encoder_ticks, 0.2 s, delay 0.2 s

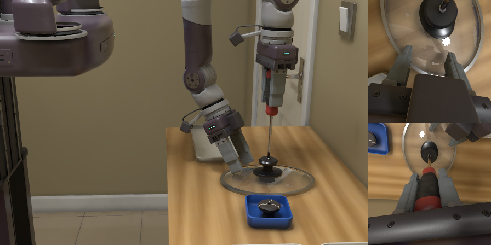R joints -12 41 27 74 0 40 -1, 502 -94 196, -2 -1 -100, -22 98 0, 30. L joints -32 61 32 83 -1 -27 2, 447 -59 31, 43 -28 -86, -53 -85 1, 56. Torso joints 930. Base. Camera 266 -1125 476, 4 95 -31, 100 -4 0
1912,2509,2351,2894,2047,2502,2042,30,1678,2744,2414,2994,2040,1740,2067,56,930,0,0,2048

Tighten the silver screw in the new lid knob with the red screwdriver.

1920,2508,2354,2900,2071,2485,2662,0,1673,2761,2412,2980,2067,1748,2042,56,929,0,0,2048
